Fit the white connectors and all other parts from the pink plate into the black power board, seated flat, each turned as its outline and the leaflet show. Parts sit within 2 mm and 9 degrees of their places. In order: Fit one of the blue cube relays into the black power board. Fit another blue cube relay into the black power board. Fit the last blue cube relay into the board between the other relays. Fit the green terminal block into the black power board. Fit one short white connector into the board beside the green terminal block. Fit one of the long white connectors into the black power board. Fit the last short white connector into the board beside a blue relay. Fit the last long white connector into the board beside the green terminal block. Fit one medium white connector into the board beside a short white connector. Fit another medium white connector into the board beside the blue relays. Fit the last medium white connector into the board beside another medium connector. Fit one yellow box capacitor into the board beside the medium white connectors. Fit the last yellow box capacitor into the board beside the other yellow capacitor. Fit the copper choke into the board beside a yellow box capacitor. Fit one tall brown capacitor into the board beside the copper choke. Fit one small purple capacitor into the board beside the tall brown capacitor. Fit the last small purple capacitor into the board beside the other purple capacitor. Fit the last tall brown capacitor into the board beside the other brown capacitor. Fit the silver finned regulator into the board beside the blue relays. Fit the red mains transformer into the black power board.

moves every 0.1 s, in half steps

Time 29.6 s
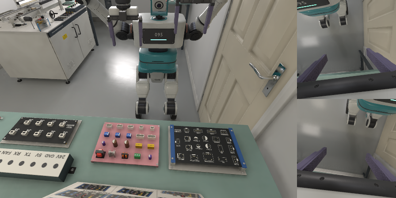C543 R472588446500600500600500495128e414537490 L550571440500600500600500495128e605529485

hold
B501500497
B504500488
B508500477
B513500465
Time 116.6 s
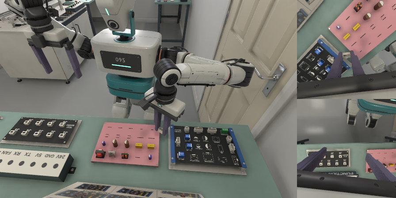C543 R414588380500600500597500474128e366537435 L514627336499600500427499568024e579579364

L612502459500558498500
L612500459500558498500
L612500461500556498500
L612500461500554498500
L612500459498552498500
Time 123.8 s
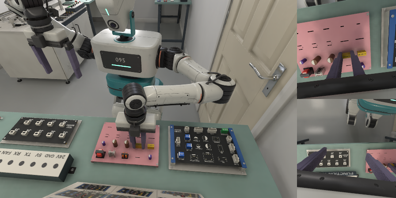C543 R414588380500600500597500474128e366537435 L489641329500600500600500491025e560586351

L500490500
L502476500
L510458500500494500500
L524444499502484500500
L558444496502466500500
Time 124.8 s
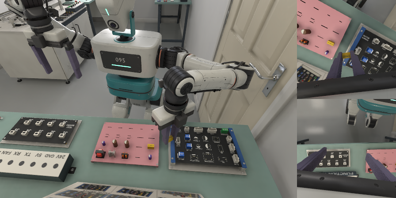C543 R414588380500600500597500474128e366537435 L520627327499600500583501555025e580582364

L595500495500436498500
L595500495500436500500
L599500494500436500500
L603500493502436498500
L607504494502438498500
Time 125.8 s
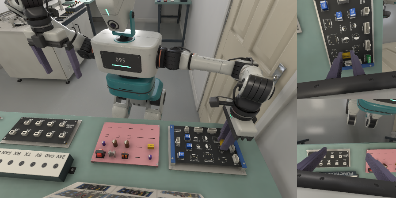C543 R414588380500600500597500474128e366537435 L568632325500600500509500600025e599591387

L506512499500500500500
hold
hold
hold
L498510500
L498518500
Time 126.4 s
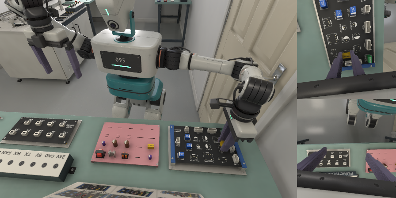C543 R414588380500600500597500474128e366537435 L568633324500600500509500600025e600591387

L500520500
L500516500
hold
L500502500
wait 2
L500500500500500500510
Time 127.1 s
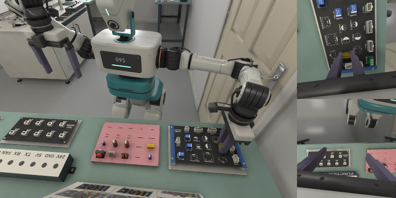C543 R414588380500600500597500474128e366537435 L568637324500600500509500600025e600592388

L500500500500500500507
hold
hold
hold
hold
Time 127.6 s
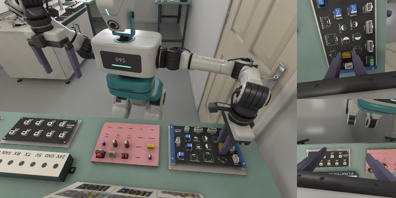C543 R414588380500600500597500474128e366537435 L568637324500600500509500600032e600592388

L500496500
L500486500
L486480501
L464480501
L437484503e487486478
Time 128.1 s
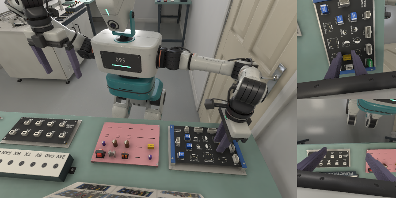C543 R414588380500600500597500474128e366537435 L563633325500600500509500600032e599591386

L415490503e481480469
L405496503500500500496
L403498506
L403500506500500500491
L403500506
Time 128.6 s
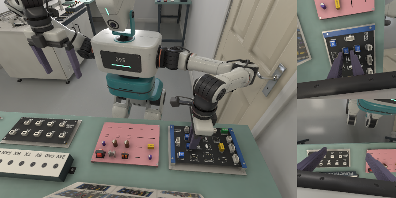C543 R414588380500600500597500474128e366537435 L537632326501600500509500600023e591586375

L403500504
L403500504
L403502506e450482455
L403504506e446480458
L413506504
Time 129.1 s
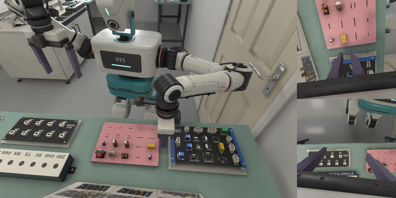C543 R414588380500600500597500474128e366537435 L510632328501600500509500600023e577582362

L425508503
L447512503
L472516502
L490516500
hold
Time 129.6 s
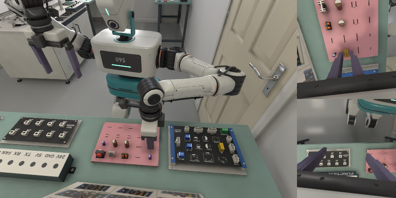C543 R414588380500600500597500474128e366537435 L501636328501600500508500600023e569582356

hold
hold
L502516500
L502530500
L500528500
L500516500
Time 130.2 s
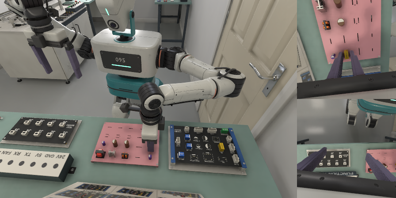C543 R414588380500600500597500474128e366537435 L501640328500600500509500600023e569584356

L500506500
L500502500
hold
L500500500500500502484
hold
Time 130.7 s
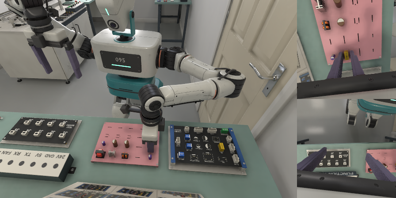C543 R414588380500600500597500474128e366537435 L501641328500600500508500600023e570584356

L500500500500500500500
hold
hold
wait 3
L500490500
L502476500
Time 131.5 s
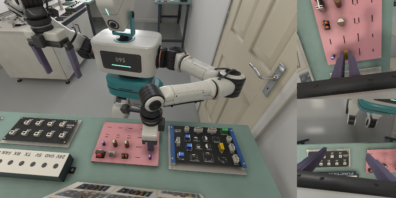C543 R414588380500600500597500474128e366537435 L501641328500600500509500600011e570584356

L514460497
L531450494
L559452488
L582460483
L596474480
